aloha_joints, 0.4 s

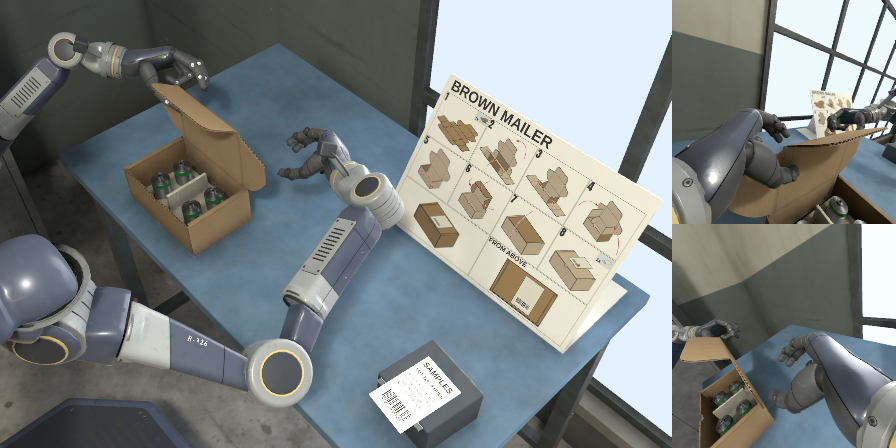R joints 40 67 -61 64 121 -70 -5, 569 -91 973, -38 78 -50, 84 51 16, 46, tips 15 16 124, 24 77 125, 6 77 125, -10 40 66, -22 39 60. L joints 63 45 -55 100 92 -57 8, 528 156 990, 13 -84 -53, -91 12 -40, 46, tips 15 -17 125, 24 -77 125, 6 -77 126, -10 -40 66, -21 -39 60. Torso joints 475. Base. Camera -9 -850 1864, 45 49 -75, 74 -67 0
[1.096, 0.787, -0.956, 1.747, 1.612, -1.001, 0.137, 0.48, 0.015, -0.017, 0.125, 0.024, -0.077, 0.125, 0.006, -0.077, 0.126, -0.010, -0.040, 0.066, -0.021, -0.039, 0.060, 0.702, 1.164, -1.058, 1.121, 2.104, -1.226, -0.088, 0.48, 0.015, 0.016, 0.124, 0.024, 0.077, 0.125, 0.006, 0.077, 0.125, -0.010, 0.040, 0.066, -0.022, 0.039, 0.060, 0.475, 0.000, 0.000, 0.000]

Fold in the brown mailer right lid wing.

[1.096, 0.785, -0.957, 1.747, 1.612, -1.001, 0.136, 0.48, 0.015, -0.017, 0.125, 0.024, -0.077, 0.125, 0.006, -0.077, 0.126, -0.010, -0.040, 0.066, -0.021, -0.039, 0.059, 0.686, 1.088, -1.074, 1.192, 2.086, -1.153, -0.043, 0.48, 0.015, 0.016, 0.124, 0.024, 0.077, 0.125, 0.006, 0.077, 0.125, -0.010, 0.040, 0.066, -0.021, 0.040, 0.060, 0.475, 0.000, 0.000, 0.000]
